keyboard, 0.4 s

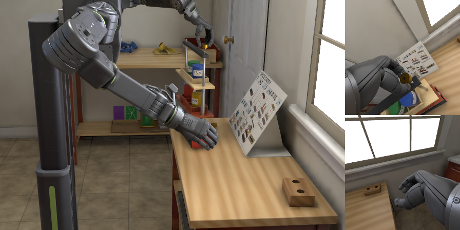R 104 494 1230, 41 71 58, 82 0 -58, 24, tips 13 21 104, 18 58 106, 3 58 105, -11 58 103, -23 60 91. L 133 352 1874, 0 100 -2, -97 -1 -23, 23, tips 13 -21 104, 18 -58 105, 3 -56 105, -10 -50 102, -23 -53 91. Base. Camera 796, 0 33 94, 100 -1 0

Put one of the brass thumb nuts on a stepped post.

L> d1 f10 w1 x15
